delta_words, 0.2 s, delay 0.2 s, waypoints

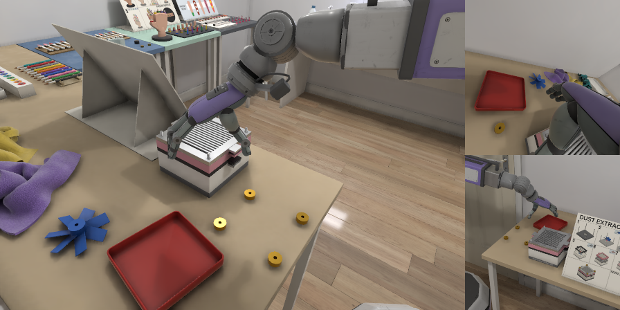R -29 310 432, 1 100 -6, -99 0 -15, 93, tips 15 -22 116, 21 115 112, 4 117 116, -12 117 112, -28 113 90. Base. Camera 1216, 3 58 81, 100 -5 0

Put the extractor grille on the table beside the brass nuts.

R right 12 up 12 away 64 tipnear 2 ccw 32t500500499i500500501m500500499r500500500l500500501 B500500500
